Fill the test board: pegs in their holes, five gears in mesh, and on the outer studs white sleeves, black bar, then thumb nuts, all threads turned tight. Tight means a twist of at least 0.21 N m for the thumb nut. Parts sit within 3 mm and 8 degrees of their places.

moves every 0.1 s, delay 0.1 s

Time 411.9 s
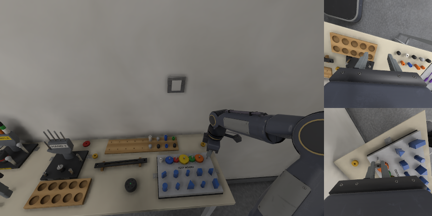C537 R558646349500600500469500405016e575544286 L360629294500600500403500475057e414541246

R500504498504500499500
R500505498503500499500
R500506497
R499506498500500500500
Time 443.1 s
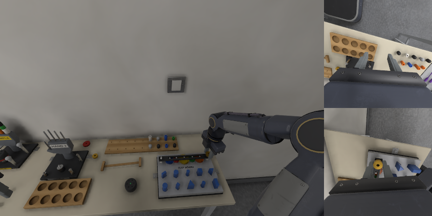C537 R558649350501600500511500401026e575545288 L360629294500600500403500475057e414541246

R500500499500558500500
R500500499500557500500
R500500499501557500500
R500500499500558500500e488497501
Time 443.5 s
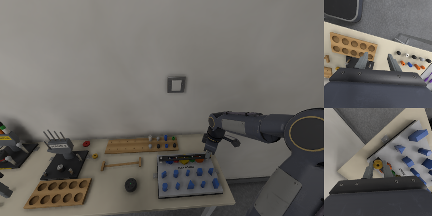C537 R558649350501600500433500426026e571544288 L360629294500600500403500475057e414541246

R500500499500558500500
R500500499500558500500
R499500499500558500500
R499500499500558500500
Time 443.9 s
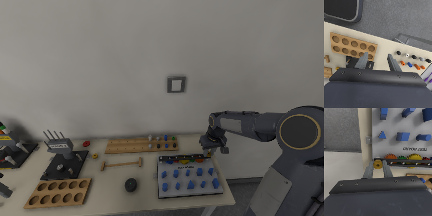C537 R558649350501600499400501502026e566543288 L360629294500600500403500475057e414541246

R499500499500557500500
R499500499500557500500
R499500499500557500500
R499500499500557500500
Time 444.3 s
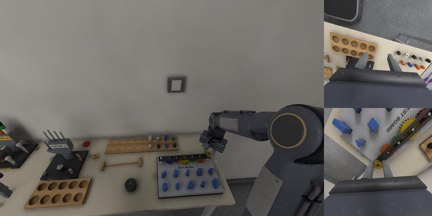C537 R559649350500600499435501576026e562542288 L360629294500600500403500475057e414541246

R499500499500558500500
R499500499500556500500
R498500499500556500500
R498500499500558500500
